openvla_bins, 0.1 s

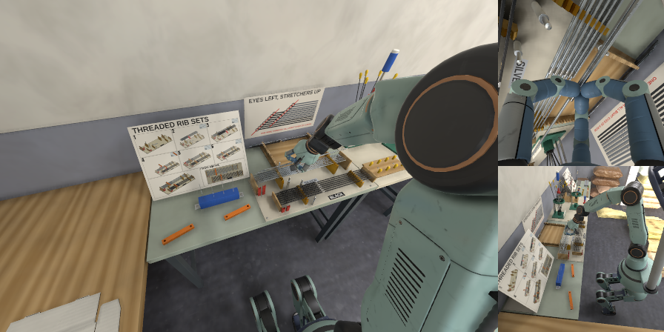R 192 -20 696, -15 29 94, -28 -93 24, 2, tips 0 -10 133, 7 5 133, -6 5 133. Base. Head -18 45. Camera 586, 0 -71 -71

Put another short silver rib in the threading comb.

129 129 128 128 128 128 0 128 128 128 128 128 128 128 128 128 128 128 128 128 128
